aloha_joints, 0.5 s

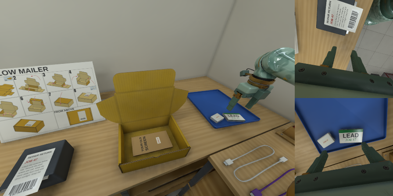R joints 130 97 -101 102 139 -133 66, 378 -557 98, 0 1 -100, -21 -98 -1, 92. L joints 117 75 -75 127 164 -140 20, 384 329 170, 0 -1 -100, -100 0 0, 40. Torso joints 215. Base. Head -20 37. Camera 204 -30 411, 75 -27 -60, -34 -94 0
[2.041, 1.311, -1.315, 2.208, 2.869, -2.450, 0.342, 0.36, 2.272, 1.701, -1.769, 1.785, 2.429, -2.313, 1.153, 0.84, 0.215, 0.000, 0.000, 0.000, -0.349, 0.649]

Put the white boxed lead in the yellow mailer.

[2.042, 1.310, -1.315, 2.208, 2.869, -2.451, 0.343, 0.36, 2.244, 1.691, -1.753, 1.681, 2.388, -2.295, 1.218, 0.84, 0.215, 0.000, 0.000, 0.000, -0.346, 0.649]
